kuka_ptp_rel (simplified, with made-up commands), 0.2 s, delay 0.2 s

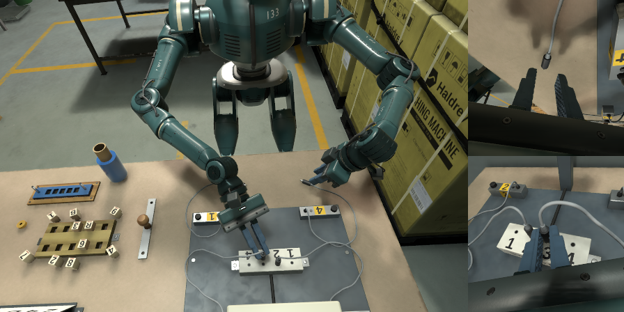R joints 73 18 -84 65 -141 31 44, 717 -25 870, 78 38 -50, 44 -90 0, 11. L joints 71 35 -70 73 -77 92 94, 505 149 854, -27 -44 -86, 85 -53 0, 27. Torso joints 323. Base. Camera 956 -38 1493, -65 -5 -76, 2 100 -9

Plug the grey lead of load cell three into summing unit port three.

R: PTP_REL {A1 0.06, A2 -0.19, A3 -0.95, A4 -0.53, A5 -0.24, A6 -0.78, A7 0.82}
R: GRIP(0.5)
L: PTP_REL {A1 0.09, A2 0.02, A3 0.03, A4 0.05, A5 0.05, A6 0.08, A7 0.08}
SET_torso({t1 -1.0})
